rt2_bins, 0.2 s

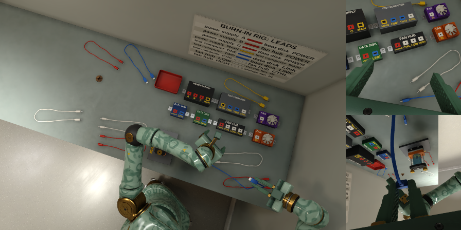R 564 -32 333, -19 75 -63, -94 -33 -10, 16. L 569 197 274, 57 1 -82, 0 -100 -1, 90. Base. Camera 375 271 1272, 13 13 -98, 74 -67 1

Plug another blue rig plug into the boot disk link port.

0 135 122 147 137 127 111 255 128 128 128 128 128 128 46 128 128 128
